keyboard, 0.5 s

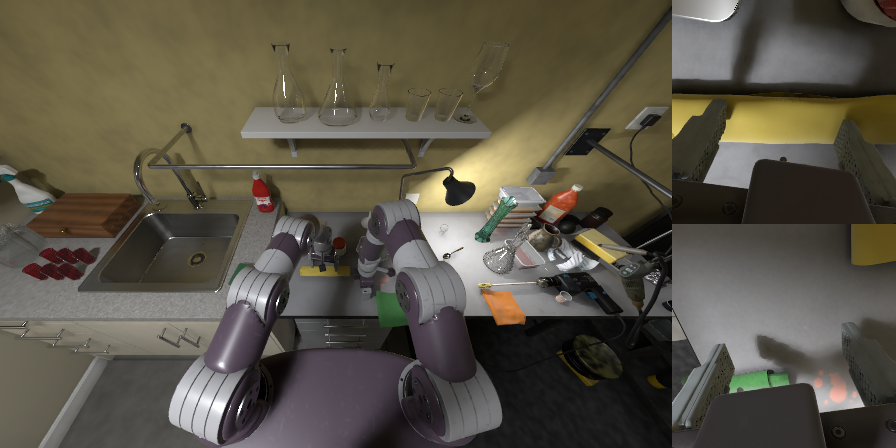R 113 845 421, 0 100 0, -1 0 100, 94. L -51 855 518, 0 100 1, 99 0 -16, 94. Base. Head 0 48. Camera 1695, 0 75 67, 100 0 0

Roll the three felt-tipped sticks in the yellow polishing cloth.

L> f9 s10
